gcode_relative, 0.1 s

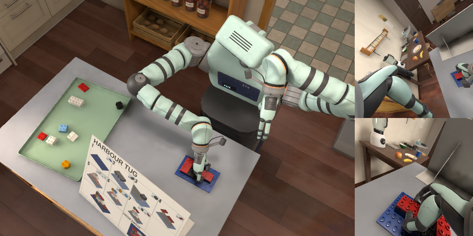R 512 57 32, -2 37 -93, 100 4 -1, 16, tips 14 19 91, 14 58 92, 5 37 53. L 382 160 334, 0 0 -100, -91 -42 0, 81, tips 13 10 103, 18 -89 104, 3 -90 105. Base. Camera 945 186 1199, -44 -26 -86, -51 86 0

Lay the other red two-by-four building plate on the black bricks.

T1 G91 G1 X0.0 Y0.0 Z0.0 A0.0 B0.0 C0.0 S1.4
T1 M100 (thumb) -0.1 -2.9 1.4
T1 M100 (index) -0.9 2.4 0.7
